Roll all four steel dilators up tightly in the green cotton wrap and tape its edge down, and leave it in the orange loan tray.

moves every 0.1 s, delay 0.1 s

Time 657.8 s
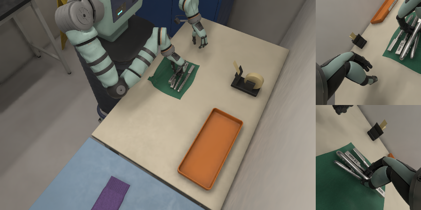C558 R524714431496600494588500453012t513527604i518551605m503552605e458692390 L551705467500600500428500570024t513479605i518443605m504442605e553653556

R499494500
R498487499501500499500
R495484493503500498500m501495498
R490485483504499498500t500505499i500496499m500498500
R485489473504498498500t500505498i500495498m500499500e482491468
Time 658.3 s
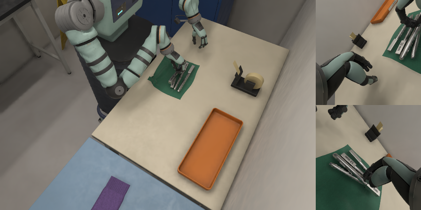C558 R523710429498600497589500454000t514538601i517545604m504547603e457693390 L551705467500600500428500570024t513479605i518443605m504442605e553653556

R482494465503497498500t499492503i501503501m500502502e476485459
R481497462501497499500t500496502i501501501e471483459
R480498462500497500500t501502500i500497499m500499500e468480462
R486499474t500496502i500502501m500501501
hold
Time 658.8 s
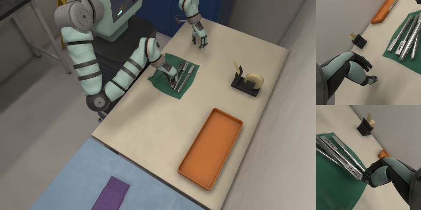C558 R514708410500600500591500458000t513535603i517545604m504547604e443685370 L551704467500600500428500570024t513479605i518443605m504442605e552652556

R499499499500500500500
Rm500501500
Rt500499500
hold
R502498507499501500500t500495500i500505500m500505500
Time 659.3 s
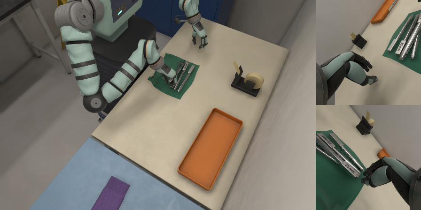C558 R514708409500600500591500459006t513530605i518549605m504549605e441683368 L551704467500600500428500570024t513479605i518443605m504442605e552652556

R508498519497502501500t500492500i500508500m500508500
R514498530496502501500
R517498537495503501500i500505500
R517499538494503501500m500502500e531515545
R515501535494503501500e527509540
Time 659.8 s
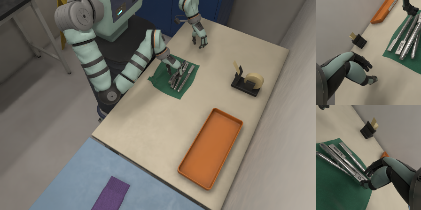C558 R520708423498600494589499455021t513523605i518556605m504556605e452691382 L551705467500600500428500570024t513479605i518443605m504442605e552653556

R510506524496502501500
R504513511
R500515502
R498513498
R498508499
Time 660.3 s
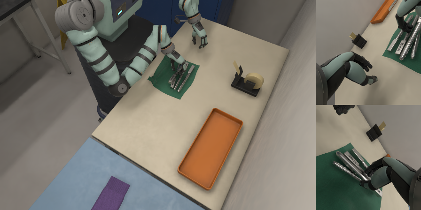C558 R524714431497599488588498453022t513522605i518557605m504557605e459693392 L551704467500600500428500570024t513479605i518443605m504442605e553653555

hold
R499499500
hold
hold
R499500500t500506500i500496500m500495500
hold
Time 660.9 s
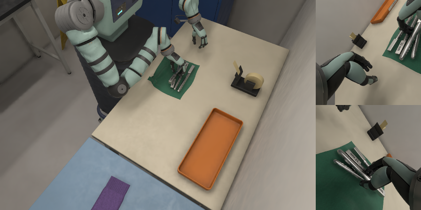C558 R524715431497599489588498453022t513522605i518557605m504557605e459692391 L551705467500600500428500570024t513479605i518443605m504442605e552652556

Rt500506500i500496500m500495500
Rt500504500i500495500m500495500
Rt500501500i500497500m500499500
Rt501507498i500497499m500498499
Rt501514495i500494497m500497498
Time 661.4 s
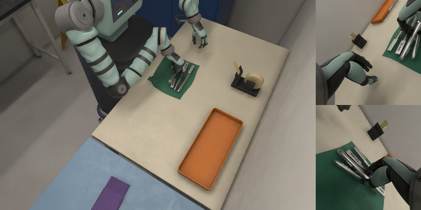C558 R524716431497599489588498453012t513527605i518552606m504552606e459692391 L551705467500600500428500570024t513479605i518443605m504442605e552652556

Rt502518493i500491496m500495497
R499493499
R499487499501500499500t501516494i499490497m500493498
R497484497504500499500e499499496
R496482492506500499500
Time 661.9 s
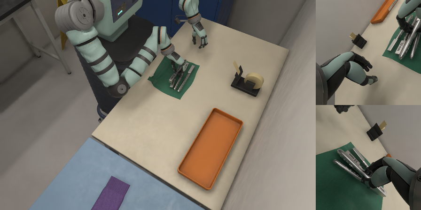C558 R524713431497599489588498453009t513530604i518551605m503552605e459693392 L551705467500600500428500570024t513479605i518443605m504442605e552652556

R491485482506498498500
R485491472505497498500
R482495466503497499500e475486461
R481497464501497500500e473483461
R481498465501497500500e470480463
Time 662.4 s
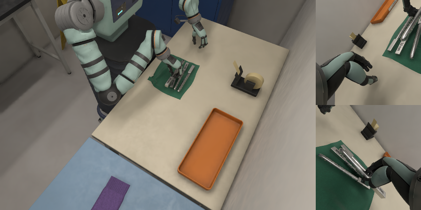C558 R519708420500600499590500456008t513530604i517551605m503551605e451689378 L551704467500600500428500570024t513479605i518443605m504442605e552652556

R482498465501498500500e468478466
R482498464500497500500e466476469
R482499464500497500500e465475472
R482500464500497500500e465473476
R483500465e465472480
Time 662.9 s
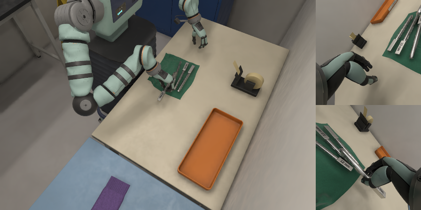C558 R510708400500600500592500461008t513530604i517551605m503551606e432676359 L551705467500600500428500570024t513479605i518443605m504442605e552653556

R485499470499498500500
R487499477499498500500
R493499488500499500500
R498499496
hold
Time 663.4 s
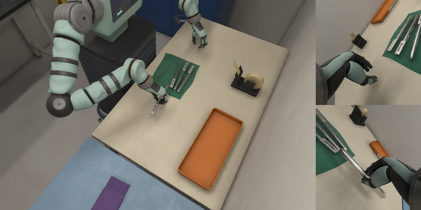C558 R503708385500600500594500465008t513530604i517551605m503551606e418664352 L551704467500600500428500570024t513479605i518443605m504442605e552652556

hold
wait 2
R499498501
R499498502
hold
hold
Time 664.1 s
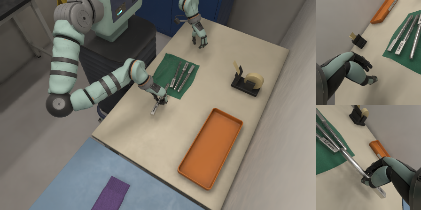C558 R503709385500600500594500465008t513530604i517551605m503551606e418664352 L551704467500600500428500570024t513479605i518443605m504442605e552652556

hold
Rt500515494i500489496m501493496 L494500487500497500500
L489501472500494500500
L486502463500493500500
L484502458500492500500
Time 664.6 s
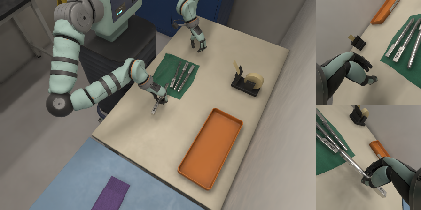C558 R503709386500600500594500465008t513530604i518551605m504551605e418664352 L548705459500600500424500565024t513479605i518443605m504442605e554658548

L484502457500491500500
L483502457500491499500
L483502458500491499500e490517444
L484503460499492500500e488512449
L487508469499494500500e487510463
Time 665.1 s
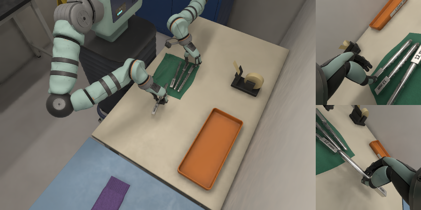C558 R503709385500600500594500465008t512530604i518551605m504551605e418664352 L540707434500600501414500552024t513479605i518443605m504442605e552672517

L491513480499496500500
L495515491499498500500
L498516499
L499514502
L500510502
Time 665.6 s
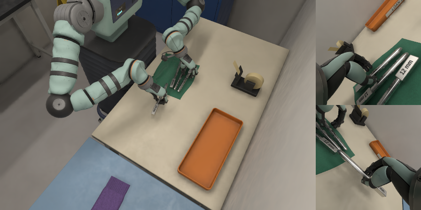C558 R503709385500600500594500465008t512530604i518550605m504551605e418665352 L537716426500600500412500547024t513479605i518443605m504442605e547676506

L499505502
hold
hold
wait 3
L501498502
hold
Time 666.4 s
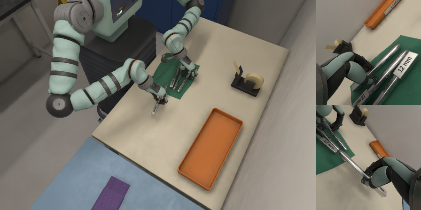C558 R503709385500600500594500465008t512530604i518550605m504551605e418665352 L537718426500600500412500547024t513479605i518443605m504442605e546677507

Rt502516494m500494497
hold
hold
Lt500495500i500505500m500505500
L500499501
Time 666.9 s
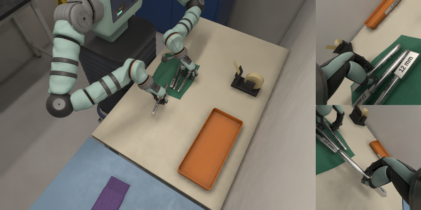C558 R503709385500600500594500465008t513530604i518551605m504551605e418665352 L537718427500600500412500547024t513479605i518443605m504442605e546677507

L500500501t500495500i500505500m500505500
Lt500495500i500505500m500506500
Lt500498500i500501500m500501500
R500498501 Lt500492498i500505499m500503499
Lt501484495i499510497m500505498
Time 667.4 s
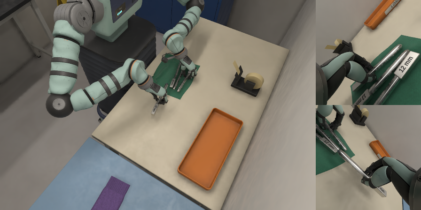C558 R503709385500600500594500465008t513530604i518551605m504551605e418664352 L537718427500600500412500547013t513474605i518449606m504449606e546677507

Lt502481493i499512495m500507497
R497499496 L499496502
R493502487500501500500 L499491502i499511496
R489504481500502500500 L497484502
R488505479500502500500 L492479504e501498496
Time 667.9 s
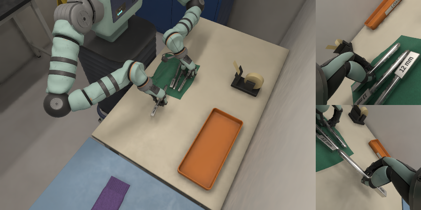C558 R501710381500600500593500464008t513530604i518551605m504551605e414661351 L537716427500600500412500547009t513471604i517450605m503450605e546677507

R490507482 L485481509e498501498
R494510489499501500500 L477488514500501500500e493508501
R497511496 L472495517500502500500e489513503
R499511499 L470498518500503500500e486515504
R499508501 L471498516500503500500e484515503
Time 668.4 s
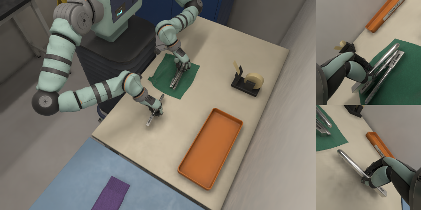C558 R498716374500600500593500462008t513530604i518551605m504551605e409660352 L526710433500600500413500549008t513471604i517450605m503450605e542682508

R499503502 L475498514501502500500e485514503
L483498510
L492499505500501500500
hold
hold
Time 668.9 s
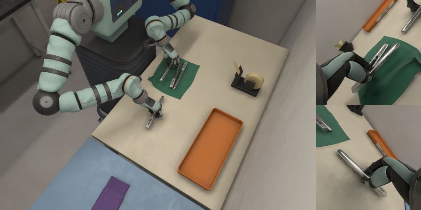C558 R497718374500600500593500462008t513530604i518551605m504551605e409661352 L516710437500600500414500552008t513471604i517450605m503450605e537686509

hold
hold
hold
R500497501 L499498502
L499499502
hold
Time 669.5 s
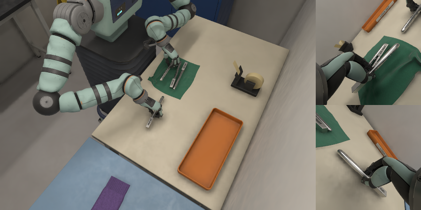C558 R498718374500600500593500462008t513530604i518551605m504551605e409661352 L516710438500600500414500552008t513471604i517450605m503450605e537686509

hold
hold
L500507501500501500500
L500515501500503500500
L500515501
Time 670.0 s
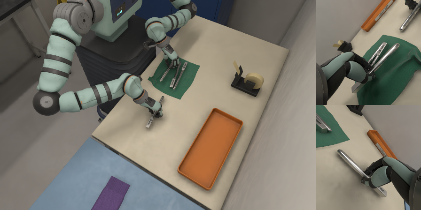C558 R498718374500600500593500462008t513530604i518551605m504551605e409661352 L516713438500600500415500553008t513471604i517450605m503450605e538686509

L500511501
L499505502
L499501502
hold
hold
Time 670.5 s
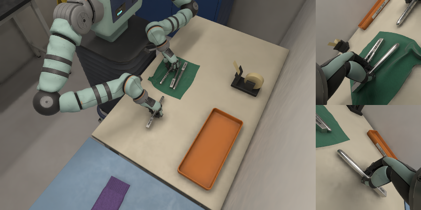C558 R498718374500600500593500462008t513530604i518551605m504551605e409661352 L516718438500600500416500554008t513471604i517450605m503450605e540684511

Lt501487496i500509497m500504499
L499497502t500496499i500503499m500502500
L498496502t500501500i500499500m500499500
L497496502t500501500e501499498
L497494502t500501500i500498500m500498500
L498491502t500502500i500498500m500497500
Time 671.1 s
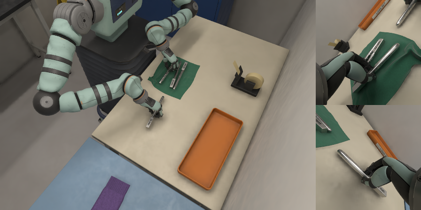C558 R498718374500600500593500462008t513530604i518551605m504551605e409661352 L516717438500600500416500554012t513473605i517448606m503449605e540684510

L500489502t500505500i500494500m500494500
L502489500t500511500i500489500m500489500
Rt503515495m500494498 L504492498t500515500i500485500m500485500
L504496496500499499500t500519500i500482500m500482500
L505498496500498499500t500520500i500482500m500482500
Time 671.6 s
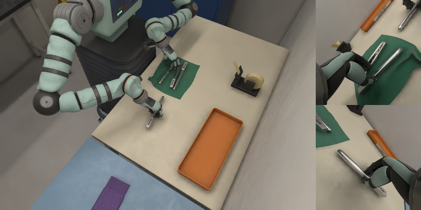C558 R498718374500600500593500462009t513530604i518551605m504551605e409661352 L516713437500600500416500554036t513485605i517436606m503436606e539685509

L505498496500498500500t500520500i501482500m500481500
L504498496t500517498i500487499m500483499
L504499496500499500500i500490498
L504498496499498500500m501494500
Rt500516494 L505498495499498500500e503496495
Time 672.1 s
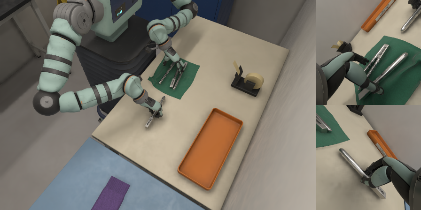C558 R498718374500600500593500462008t514530604i518551605m504550605e409661352 L519713434500600501414500552081t513508604i517415606m503412605e539684507

L505498495t500501500e504495495
L504499496500499500500e502496496
L502504499e502498498
L501508501e502498501
L500510501e502499501
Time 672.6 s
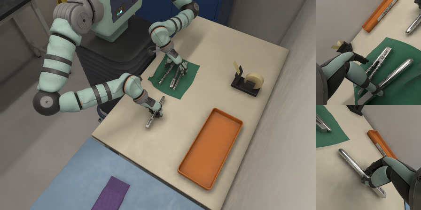C558 R498718374500600500593500462008t513530604i518551605m504550605e409661352 L521714432500600500413500549081t513511603i517413605m504410606e541683506

L499509502e501499501
L500505502e501499501
Le501499500
hold
hold
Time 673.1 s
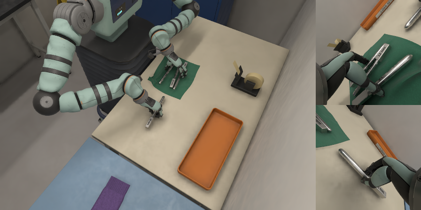C558 R498718374500600500593500462008t513530604i518551605m504550605e409661352 L522717432500600500413500549081t513511603i517413605m504410606e541683506

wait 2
L500499501t500490501i500505500m500506499
L501499500t500485501i500510500m500512499
L502498500t500485501i501510500
L502498500t500501500i501497499m500512500
Li501490499m500513501
